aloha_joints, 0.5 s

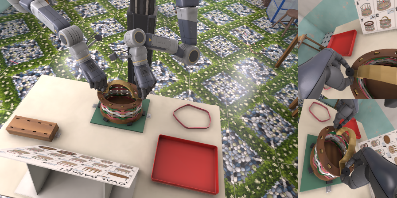R joints 55 70 -109 109 63 -42 3, 416 -89 151, 0 0 -100, 55 84 0, 10, tips 17 30 124, 15 64 124, 7 45 62, -10 42 56, -22 42 51. L joints 22 23 -71 108 -16 -111 78, 417 96 152, 0 0 -100, -80 -59 0, 10, tips 14 -29 124, 16 -64 124, 6 -45 62, -10 -42 56, -22 -42 51. Torso joints 660. Base. Camera 977 170 813, -63 -5 -77, -16 98 7
[0.392, 0.410, -1.241, 1.878, -0.273, -1.932, 1.366, 0.11, 0.014, -0.029, 0.124, 0.016, -0.064, 0.124, 0.006, -0.045, 0.062, -0.010, -0.042, 0.056, -0.022, -0.042, 0.051, 0.968, 1.227, -1.903, 1.894, 1.101, -0.737, 0.051, 0.10, 0.017, 0.030, 0.124, 0.015, 0.064, 0.124, 0.007, 0.045, 0.062, -0.010, 0.042, 0.056, -0.022, 0.042, 0.051, 0.660, 0.000, 0.000, 0.000]

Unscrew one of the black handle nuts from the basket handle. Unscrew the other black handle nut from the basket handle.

[0.566, 0.367, -1.350, 1.946, -0.248, -1.783, 1.143, 0.00, 0.015, -0.030, 0.123, 0.016, -0.063, 0.124, 0.006, -0.045, 0.062, -0.010, -0.043, 0.056, -0.021, -0.041, 0.052, 0.996, 1.116, -1.883, 1.964, 0.800, -0.869, 0.390, 0.00, 0.016, 0.031, 0.123, 0.015, 0.063, 0.124, 0.007, 0.045, 0.062, -0.010, 0.043, 0.056, -0.022, 0.042, 0.051, 0.660, 0.000, 0.000, 0.000]
